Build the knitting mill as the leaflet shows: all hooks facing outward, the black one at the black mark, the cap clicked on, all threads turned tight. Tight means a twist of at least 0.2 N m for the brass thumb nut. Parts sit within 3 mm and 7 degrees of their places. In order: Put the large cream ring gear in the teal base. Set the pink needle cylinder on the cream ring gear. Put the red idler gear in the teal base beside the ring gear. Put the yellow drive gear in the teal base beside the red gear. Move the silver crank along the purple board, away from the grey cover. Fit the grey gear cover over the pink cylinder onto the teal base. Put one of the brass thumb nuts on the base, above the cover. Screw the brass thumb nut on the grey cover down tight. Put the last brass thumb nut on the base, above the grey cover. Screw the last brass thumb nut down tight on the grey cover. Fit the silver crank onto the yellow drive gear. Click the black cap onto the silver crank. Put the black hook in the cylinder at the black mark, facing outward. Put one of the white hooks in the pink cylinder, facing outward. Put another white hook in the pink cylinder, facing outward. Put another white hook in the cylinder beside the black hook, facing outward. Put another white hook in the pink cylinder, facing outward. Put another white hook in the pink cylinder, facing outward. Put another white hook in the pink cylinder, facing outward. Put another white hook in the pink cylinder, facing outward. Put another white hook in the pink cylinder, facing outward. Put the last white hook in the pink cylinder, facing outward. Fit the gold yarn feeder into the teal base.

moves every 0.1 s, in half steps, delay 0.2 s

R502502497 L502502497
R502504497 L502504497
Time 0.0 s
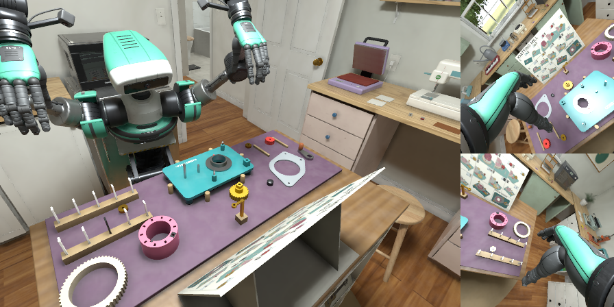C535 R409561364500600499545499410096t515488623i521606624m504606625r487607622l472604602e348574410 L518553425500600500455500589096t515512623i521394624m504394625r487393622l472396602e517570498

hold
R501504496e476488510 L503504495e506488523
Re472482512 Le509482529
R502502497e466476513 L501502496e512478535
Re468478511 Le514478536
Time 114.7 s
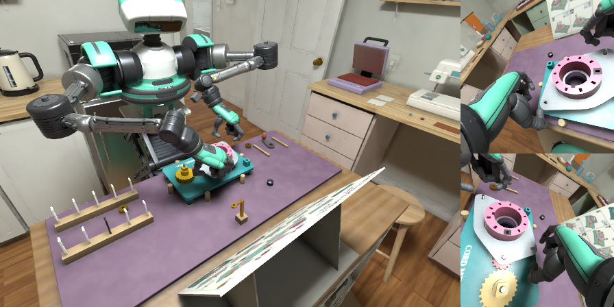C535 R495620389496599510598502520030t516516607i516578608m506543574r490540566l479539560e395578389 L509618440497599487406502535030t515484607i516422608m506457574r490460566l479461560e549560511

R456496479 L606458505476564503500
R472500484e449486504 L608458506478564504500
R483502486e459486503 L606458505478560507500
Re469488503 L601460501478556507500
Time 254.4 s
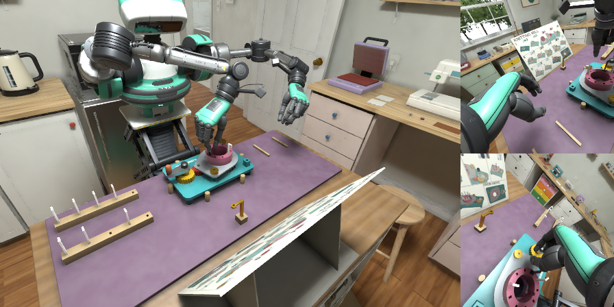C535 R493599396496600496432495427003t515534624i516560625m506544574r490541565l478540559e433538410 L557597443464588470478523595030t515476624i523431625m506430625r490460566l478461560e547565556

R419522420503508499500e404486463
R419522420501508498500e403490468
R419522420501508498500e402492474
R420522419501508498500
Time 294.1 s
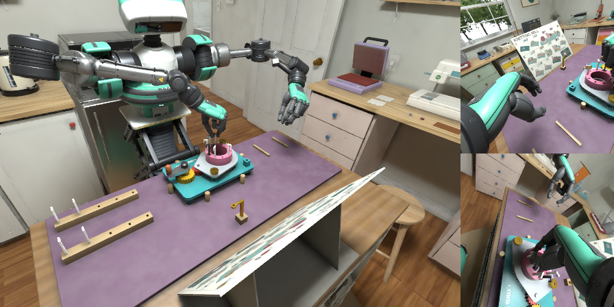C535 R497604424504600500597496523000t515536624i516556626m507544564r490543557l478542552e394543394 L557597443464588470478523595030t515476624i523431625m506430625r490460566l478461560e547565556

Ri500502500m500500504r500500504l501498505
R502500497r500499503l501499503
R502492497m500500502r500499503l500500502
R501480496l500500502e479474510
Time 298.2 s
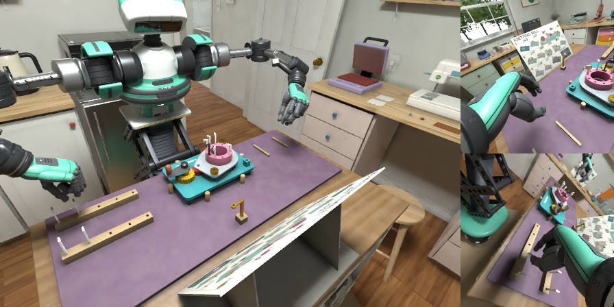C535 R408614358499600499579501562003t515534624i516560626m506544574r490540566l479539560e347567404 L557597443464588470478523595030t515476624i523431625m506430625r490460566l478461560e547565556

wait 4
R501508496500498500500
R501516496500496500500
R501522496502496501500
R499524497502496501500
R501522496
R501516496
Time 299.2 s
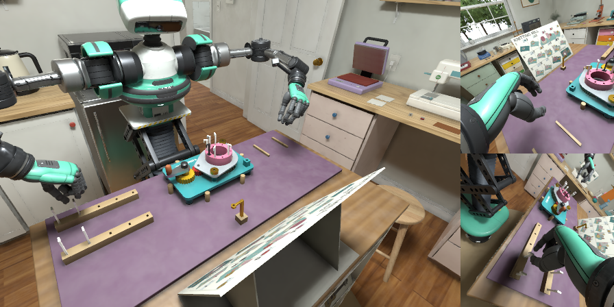C535 R408616358499600499577501563003t515534624i516560626m506544574r490540566l479539560e347567403 L557597443464588470478523595030t515476624i523431625m506430625r490460566l478461560e547565556

hold
hold
hold
Rt500504500i500494500
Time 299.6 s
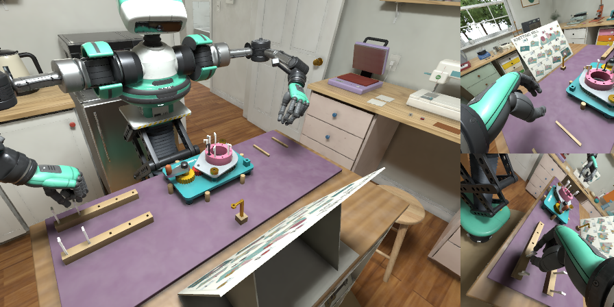C535 R408619358498600500577502564003t515534624i516560626m506544574r490540566l479539560e347567403 L557597443464588470478523595030t515476624i523431625m506430625r490460566l478461560e547565556

hold
Ri501493499
Rt500504500i501494499
Rt500501500i500497500
Rt501504499i501495499m500500499r500500499l500500499
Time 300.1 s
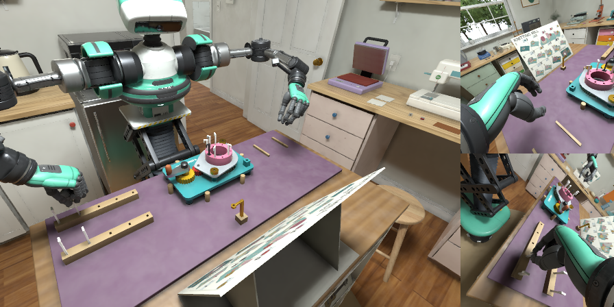C535 R408619358498600500577502564000t515537624i516554626m506544574r490540566l479539560e347567403 L557597443464588470478523595030t515476624i523431625m506430625r490460566l478461560e547565556

Rt501507497i501492497m500500497r500500497l500500497
Rl501500497
Rt501509497i502492497m500500497r500500497
Rt501508498m500500497r500500497l501501497
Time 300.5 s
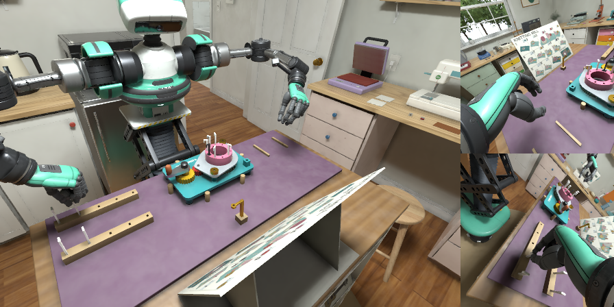C535 R408619358498600500577501564000t515538624i516553626m506544572r490540564l479539558e347567403 L557597443464588470478523595030t515476624i523431625m506430625r490460566l478461560e547565556

R502492497i501492498m500500497
R502480497m500500497r500500497
R507462497i501491497m500500497r500500497l500501498
R517452504500504500500
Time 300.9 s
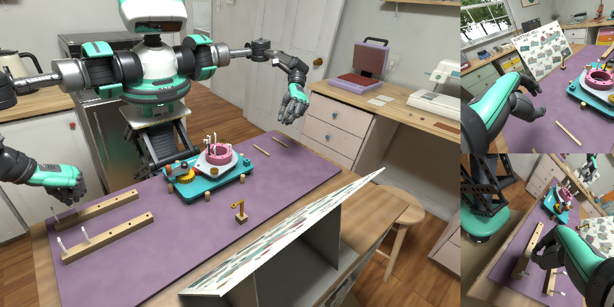C535 R408618358499600500577501564000t515539624i517553626m506544569r490540561l479540555e347567403 L557597443464588470478523595030t515476624i523431625m506430625r490460566l478461560e547565556

R540454523501512498500m500500497r499501498
R564464541503522499500
R582470554503526499500
R589468558503528499500
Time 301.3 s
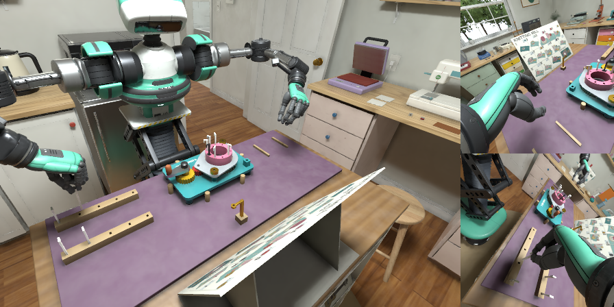C535 R413609362499600500580501560000t515538624i517552626m506544565r490541558l479541553e347566404 L557597443464588470478523595030t515476624i523431625m506430625r490460566l478461560e547565556

R592468561501528498500
R592468561501530498500
R593470559502530497500
R590470559502528497500e497484505 Le490506529
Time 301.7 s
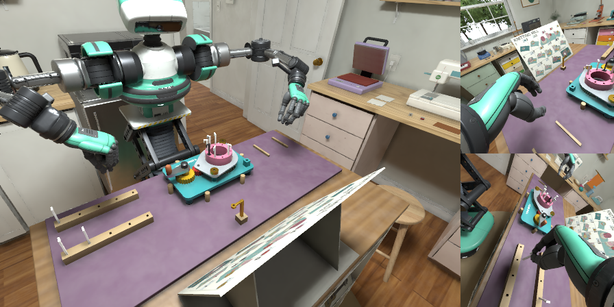C535 R430602374499600500590501543000t515538624i517552626m506544564r490541558l479541553e346566404 L557597443464588470478523595030t515476624i523431625m506430625r490460566l478461560e547565556

R590470559502528497500
R590468559501528498500
R590470559502530497500
R590470559502530497500e528468490
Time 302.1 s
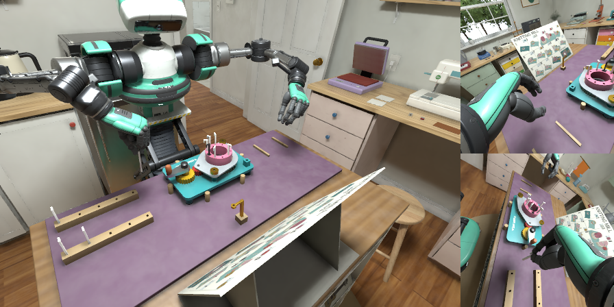C535 R448595386500600501597500524000t515538624i517552626m506544564r490541558l479541553e350562402 L557596443464588470478523595030t515476624i523431625m506430625r490460566l478461560e547565556

R590470559502528497500e537460489
R591470562501528498500e547452488
R591468562501528498500e554446491
R590470559501530498500
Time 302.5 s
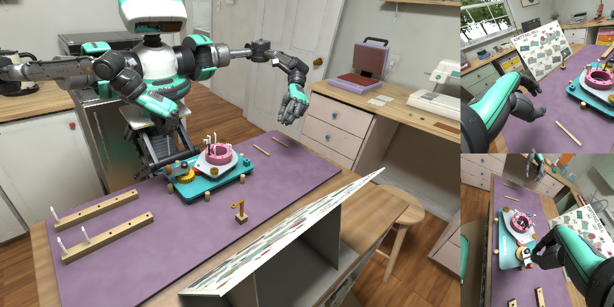C535 R466589398501600502600499504000t515538624i517552626m506544564r490541558l479541553e360555397 L557597443464588470478523595030t515476624i523431625m506430625r490460566l478461560e547565556

R590474559501530498500
R592476561502530497500
R591492562502530497500e584436516
R587512560501528498500e586440523
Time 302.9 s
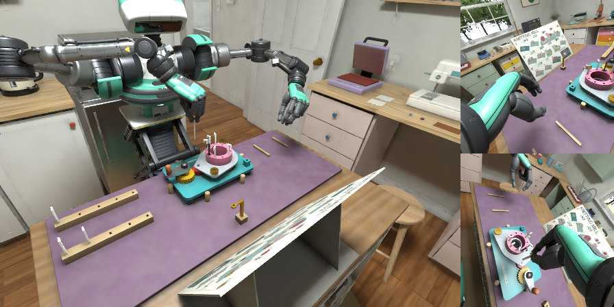C535 R484583411502600502599498484000t515538624i517552626m506544564r490541558l479541553e376545395 L557597443464588470478523595030t515476624i523431625m506430625r490460566l478461560e547565556

R572536547499522497500e570456521
R551554532499516497500
R529556515501510498500
R514548507t502508498i500493498m500501500r500501499l500501499
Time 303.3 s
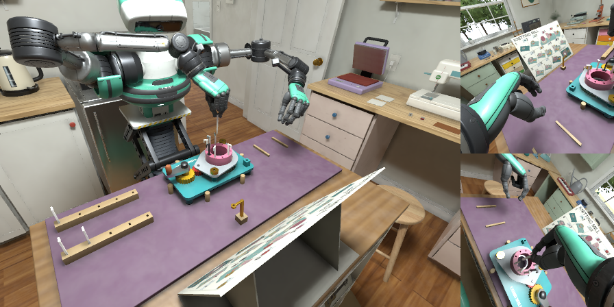C535 R500586422504600501594497467000t515538624i517552626m506544564r490541558l479541553e396536397 L557597443464588470478523595030t515476624i523431625m506430625r490460566l478461560e547565556

R507532500500502500500
R503522499
R502514497
R502510497
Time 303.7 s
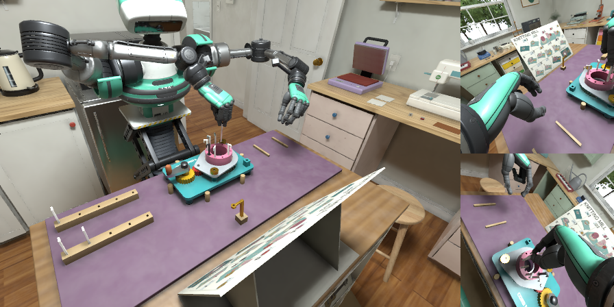C535 R503594424504600501593496464000t515538624i516553626m506545564r490542557l478542552e402537397 L557597443464588470478523595030t515476624i523431625m506430625r490460566l478461560e547565556

hold
hold
R503502499
hold
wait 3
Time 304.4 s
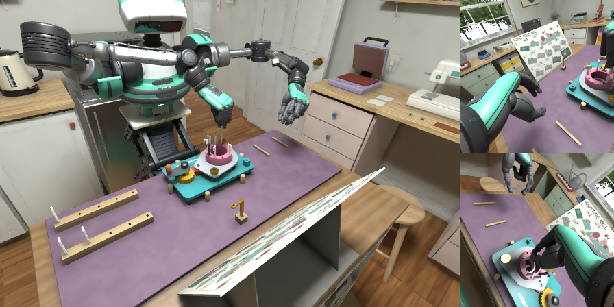C535 R503595424504600501593496464000t515538625i516553626m506545564r490542557l478542552e402537397 L557597443464588470478523595030t515476624i523431625m506430625r490460566l478461560e547565556

R503500499
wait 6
R504504498499500497500
R505504496
R505506496498500496500
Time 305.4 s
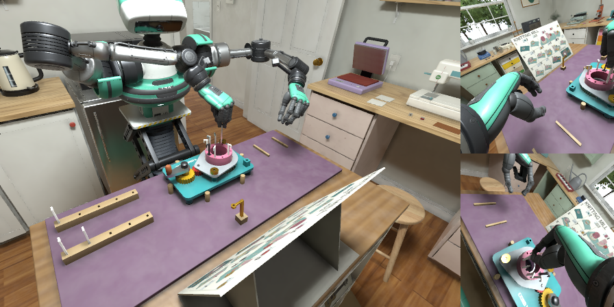C535 R503595424504600501593496464000t515538625i516553626m506545564r490542557l478542552e402537397 L557597443464588470478523595030t515476624i523431625m506430625r490460566l478461560e547565556

R505504496498498496500
R504506498
R504506498
R502506497
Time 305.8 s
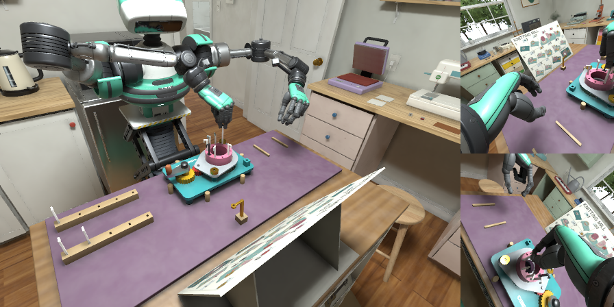C535 R503595424507600499593493465000t515538625i516553626m506545564r490542557l478542552e402538397 L557597443464588470478523595030t515476624i523431625m506430625r490460566l478461560e547565556

R502506497
R502510497
R504512498
R503510499
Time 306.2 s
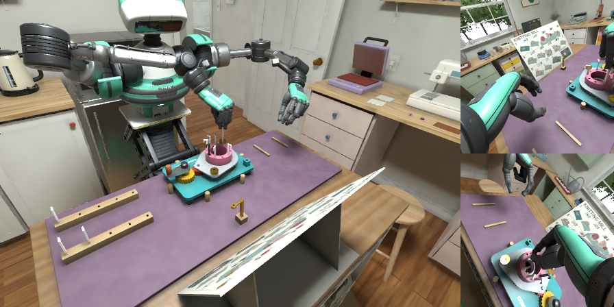C535 R503596424507600499593493465000t515538625i516553626m506545564r490542557l478542552e401538397 L557597443464588470478523595030t515476624i523431625m506430625r490460566l478461560e547565556

hold
hold
hold
R502510497
R502518497e491486506
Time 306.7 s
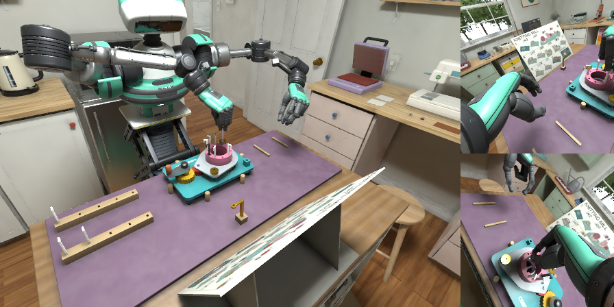C535 R503598424507600499593493465000t515538625i516553626m506545564r490542557l478542552e402539396 L557597443464588470478523595030t515476624i523431625m506430625r490460566l478461560e547565556

R502526497
R504530498
R503526499
R501518498
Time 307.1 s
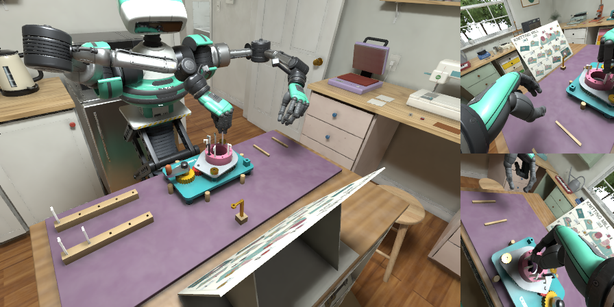C535 R503601424507600499593493465000t515538625i516553626m506545564r490542557l478542552e402539396 L557597443464588470478523595030t515476624i523431625m506430625r490460566l478461560e547565556

R501510498
hold
hold
hold
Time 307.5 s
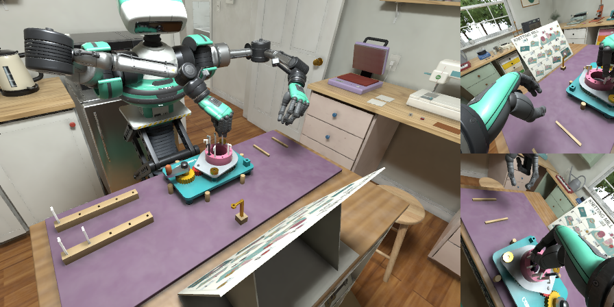C535 R503604424507600499593493465000t515538625i516553626m506545564r490542557l478542552e403540396 L557597443464588470478523595030t515476624i523431625m506430625r490460566l478461560e547565556

Rt501504499i501496499
Rt500499500i500501500
hold
Rt500498500i499502500
Rt500499500i499504501
Rt500498500
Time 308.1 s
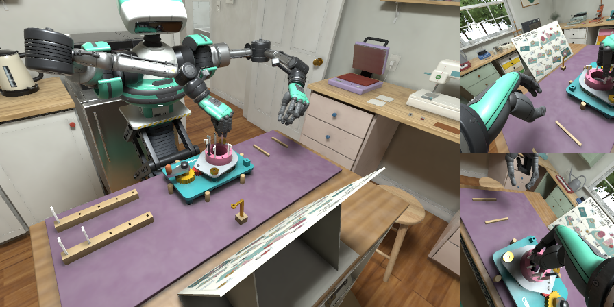C535 R503604424507600499593493465000t515536625i517552626m506545564r490542557l478542552e403540396 L557597443464588470478523595030t515476624i523431625m506430625r490460566l478461560e547565556

Rt501495499i499511499m500499504r500499502l500499501
Rt500496500i499507499m500500506r500499504l501498505
Rt500499500i500504499m500499504
Rt500502500m500500502l500499502
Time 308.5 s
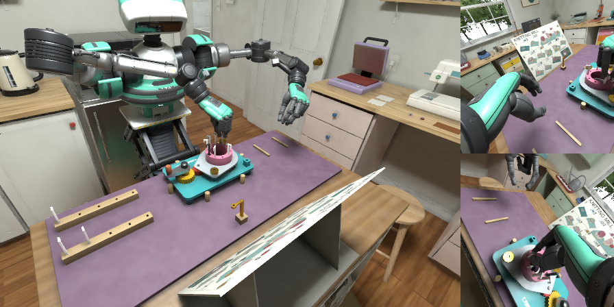C535 R503604424507600499593493465001t515534625i516556627m506544565r490542558l478542552e403540396 L557597443464588470478523595030t515476624i523431625m506430625r490460566l478461560e547565556

R504496498m500500502r500500502l500500502
R504486498r500500502
R497474491500498500500m500500502
R485466480502494501500m500500502r500500502l500500502
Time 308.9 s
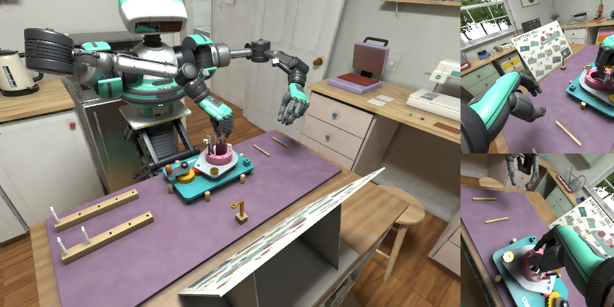C535 R503604424507600499593493465004t515533624i516560626m506544570r490541562l478540556e403540396 L557597443464588470478523595030t515476624i523431625m506430625r490460566l478461560e547565556

R470468462502488501500m500500502r500500502
R453478441502482501500r500500502e410504494
R440490425501476503500m500500502r500500502e395518494
R432498415501472503500l501499501e389532496
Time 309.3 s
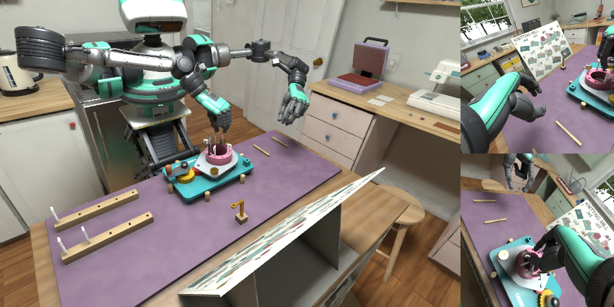C535 R500597421507600500595493468003t515534624i516560626m507544573r490541564l478540559e397540395 L557597443464588470478523595030t515476624i523431625m506430625r490460566l478461560e547565556

R431508414501472503500e391542500
R431514414499472502500e401542507
R431518414499472502500e409540513
R429520413499472504500
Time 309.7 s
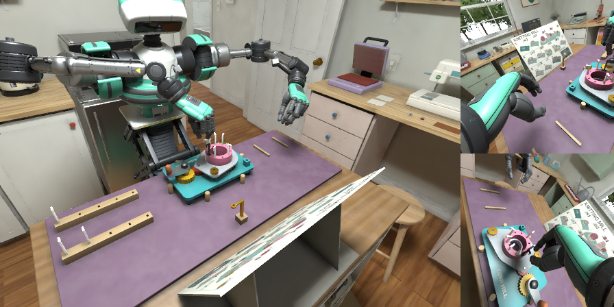C535 R486596405505600501599495486003t515534624i516560626m507544574r490541566l479539560e379547393 L557597443464588470478523595030t515476624i523431625m506430625r490460566l478461560e547565556

R429520413499472504500
R432518412498470503500
R430518411499470502500
R429518413498472503500
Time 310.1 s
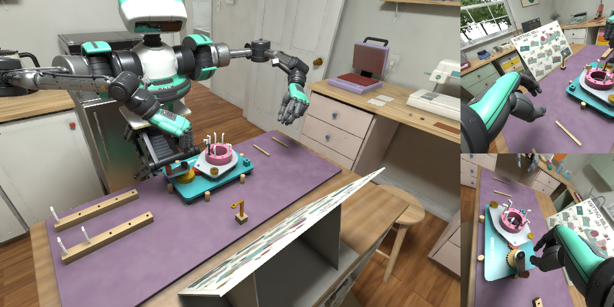C535 R472600389503600502600496505003t515534624i516560626m507544574r490541566l479539560e366556395 L557597443464588470478523595030t515476624i523431625m506430625r490460566l478461560e547565556

R429520413498472503500e461512514
R429520413498472503500e472506512
R429520413499472504500e479504510
R429520413499472504500
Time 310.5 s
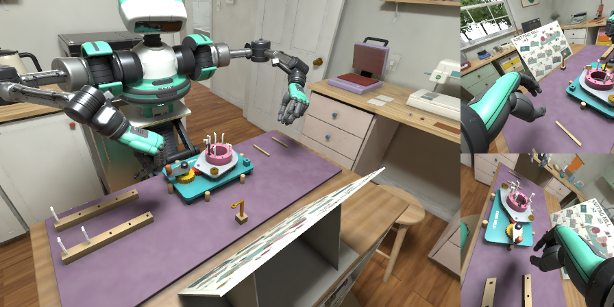C535 R457603372502600501597498524003t515534624i516560626m507544574r490541566l479539560e361561396 L557597443464588470478523595030t515476624i523431625m506430625r490460566l478461560e547565556

R431520414498472503500
R430520411498472503500
R433520413498472503500
R438518417498474503500
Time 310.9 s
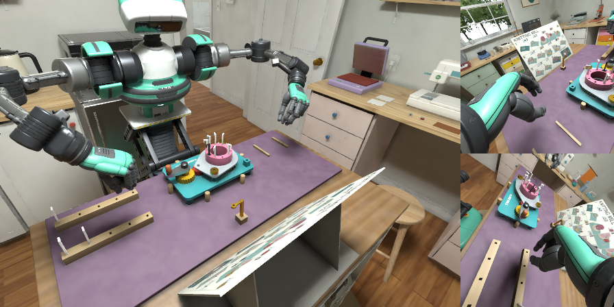C535 R442606356500600501590499543003t515534624i516560626m507544574r490541566l479539560e364562394 L557597443464588470478523595030t515476624i523431625m506430625r490460566l478461560e547565556

R449520429498478503500e518496495
R461524444498484503500
R476526461
R490526476501496503500
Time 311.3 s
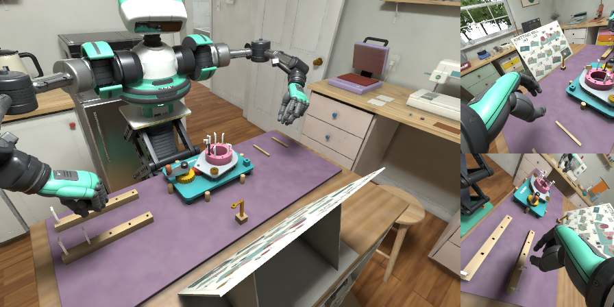C535 R429609341500600500581500558003t515534624i516560626m507544574r490541566l479539560e373564391 L557597443464588470478523595030t515476624i523431625m506430625r490460566l478461560e547565556

R500520486
hold
R501504491
hold
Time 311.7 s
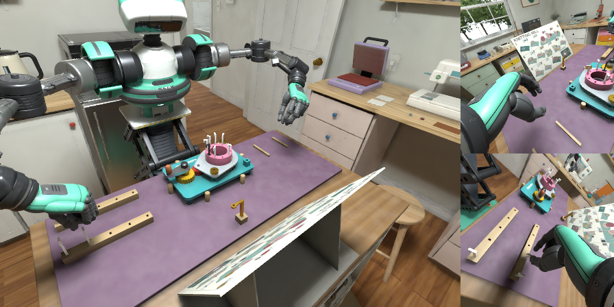C535 R425614337499600500579501562003t515534624i516560626m507544574r490541566l479539560e379565390 L557597443464588470478523595030t515476624i523431625m506430625r490460566l478461560e547565556

hold
hold
hold
R502504489
hold
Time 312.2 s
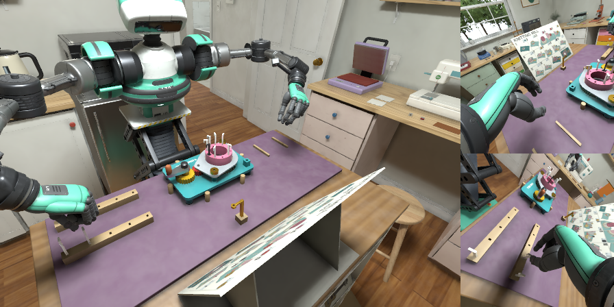C535 R425614337499600500579501562003t515534624i516560626m507544574r490541566l479539560e378565390 L557597443464588470478523595030t515476624i523431625m506430625r490460566l478461560e547565556

R501504491500500500500
R500504490
hold
hold
hold
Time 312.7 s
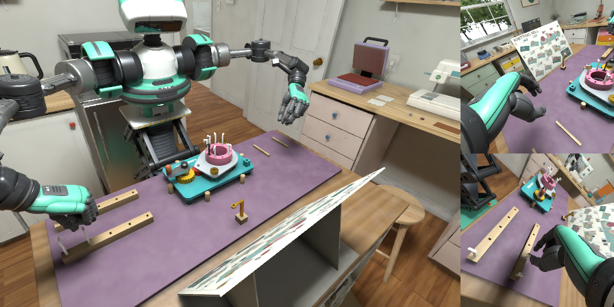C535 R425614337499600500579501561003t515534624i516560626m507544574r490541566l479539560e378565390 L557597443464588470478523595030t515476624i523431625m506430625r490460566l478461560e547565556

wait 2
R501508491500498500500
R501514491500494500500
R500522490500494500500
R500524490500494500500
R500520490
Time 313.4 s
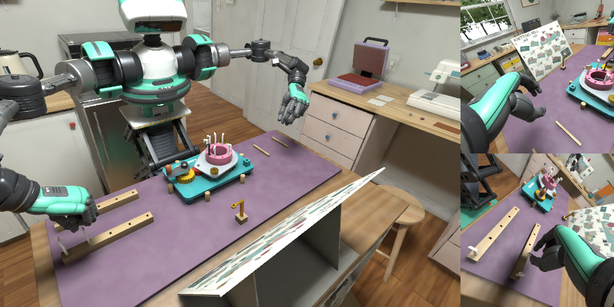C535 R425615337499600500578501563003t515534624i516560626m507544574r490541566l479539560e379566390 L557597443464588470478523595030t515476624i523431625m506430625r490460566l478461560e547565556

R501514491
hold
hold
hold
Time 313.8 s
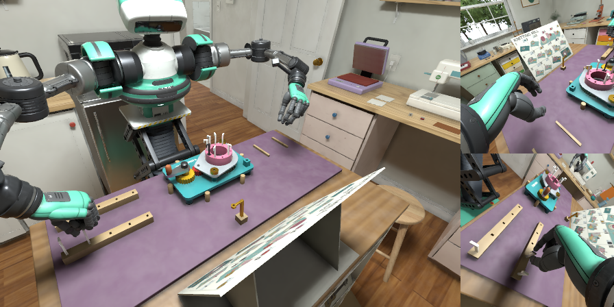C535 R425618337499600499576501565003t515534624i516560626m507544574r490541566l479539560e379567390 L557597443464588470478523595030t515476624i523431625m506430625r490460566l478461560e547565556

Rt499505500i500495500
hold
Rt500505500i501494500
Rt500505500i501494500
Rt501505500
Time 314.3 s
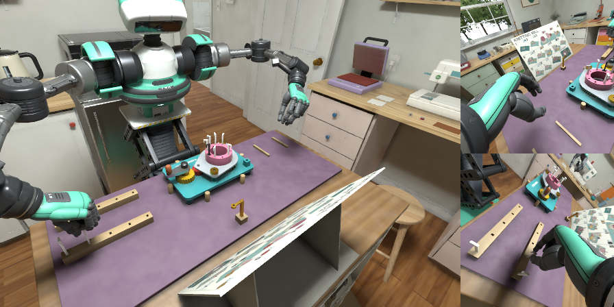C535 R425619337499600499576501565000t515537624i516557626m507544574r490541566l479539560e379567390 L557597443464588470478523595030t515476624i523431625m506430625r490460566l478461560e547565556

Rt501504498i501495498m500500499r500500499l500500499
Rt501507497i501492497m500500497r500500497l500500498
Rl501500497
Rt501509497i501491497m500500497r500500497
